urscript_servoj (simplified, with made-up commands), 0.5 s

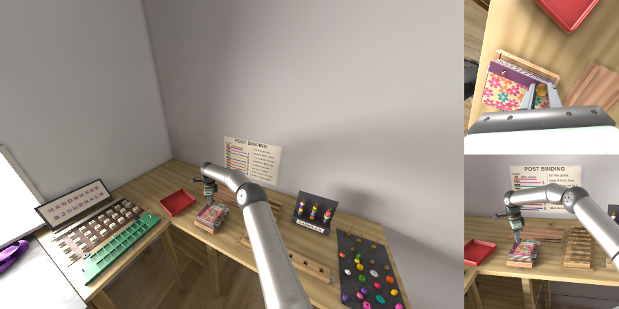R joints -1 65 36 51 -33 73 -55, 715 180 76, 0 0 -100, 99 -10 0, 23. Torso joints 474. Base. Camera 23 139 735, 88 -11 -46, -12 -99 0
servoj([-0.0129, 1.1347, 0.6240, 0.8821, -0.5829, 1.2672, -0.9632])
rq_move(202)
set_torso([0.474])
set_base([0.000, 0.000, 0.0000])

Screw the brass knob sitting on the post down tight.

servoj([-0.0905, 1.0948, 0.4123, 0.8924, -0.3914, 1.2192, 0.0617])
rq_move(211)
set_base([0.000, 0.000, -0.0002])
